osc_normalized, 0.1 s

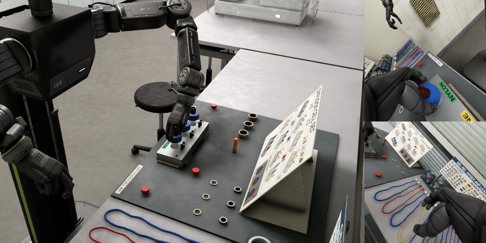R 361 -370 1026, 0 0 -100, 97 26 0, 42, tips 13 12 105, 20 66 105, 5 67 105, -8 33 55, -18 33 50. L 432 123 893, 1 3 -100, 3 100 3, 39, tips 13 -12 105, 21 -64 105, 5 -64 105, -9 -36 47, -18 -35 43. Base. Camera 858 -802 1602, -33 77 -54, 91 41 3

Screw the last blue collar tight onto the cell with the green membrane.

[0.003, 0.000, -0.001, 0.000, 0.000, 0.000, -0.05, 0.000, 0.000, 0.000, 0.000, 0.000, 0.000, 0.000, 0.000, 0.000, 0.000, 0.000, 0.000, 0.000, 0.000, 0.000, 0.000, 0.000, 0.000, 0.001, 0.000, -0.301, 0.38, 0.000, 0.000, 0.000, 0.000, 0.000, 0.000, 0.000, 0.000, 0.000, 0.000, 0.000, 0.000, 0.000, 0.000, 0.000, 0.000, 0.000, 0.000]
